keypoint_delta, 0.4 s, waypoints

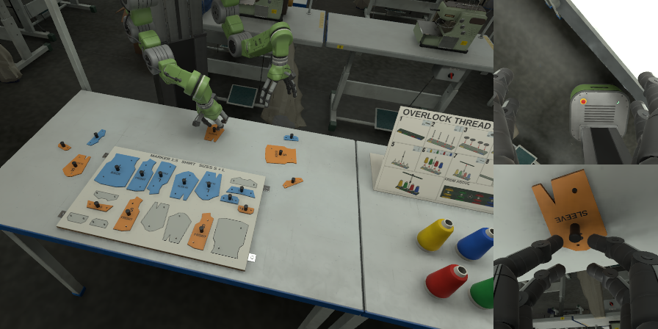R -78 785 914, 20 91 35, -87 0 50, 24, tips 18 -20 146, 18 20 146, -18 20 147, -18 -20 146. L 178 741 1040, 9 98 -15, -84 0 -54, 126, tips 18 74 147, 18 -74 147, -18 -74 147, -18 74 147. Base. Camera 826, 4 75 66, 100 -6 0

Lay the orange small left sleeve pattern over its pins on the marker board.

R499513500495500504510501496t500504500i500496500m500494500r500504500 L500500500500500500500500500 B500500500
